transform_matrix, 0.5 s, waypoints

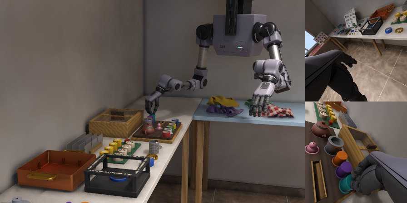R 431 -352 89, 0 0 -100, 92 -39 0, 4, tips 15 37 124, 21 56 125, 5 56 125, -11 40 66, -27 38 60. L 593 425 246, 0 0 -100, -100 0 0, 96, tips 15 12 123, 26 -105 124, 5 -106 125, -16 -106 122, -40 -102 103. Base. Camera 2155 1108 628, -75 -63 -20, -65 76 0
right matrix: 0.394 0.919 0.003 0.431 0.919 -0.394 -0.002 -0.352 -0.001 0.004 -1.000 0.089; gripper: 0.004; thumb: 0.015 0.037 0.124; index: 0.021 0.056 0.125; middle: 0.005 0.056 0.125; ring: -0.011 0.040 0.066; little: -0.027 0.038 0.060
left matrix: 0.000 -1.000 0.001 0.593 -1.000 0.000 0.000 0.425 0.000 -0.001 -1.000 0.246; gripper: 0.096; thumb: 0.015 0.012 0.123; index: 0.026 -0.105 0.124; middle: 0.005 -0.106 0.125; ring: -0.016 -0.106 0.122; little: -0.040 -0.102 0.103
base: 0.000 0.000 0.000

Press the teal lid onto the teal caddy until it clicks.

right matrix: 0.394 0.919 0.003 0.431 0.919 -0.394 -0.003 -0.353 -0.002 0.004 -1.000 0.098; index: 0.021 0.056 0.126; little: -0.027 0.038 0.059
left matrix: 0.000 -1.000 0.000 0.592 -1.000 0.000 0.000 0.425 0.000 0.000 -1.000 0.246
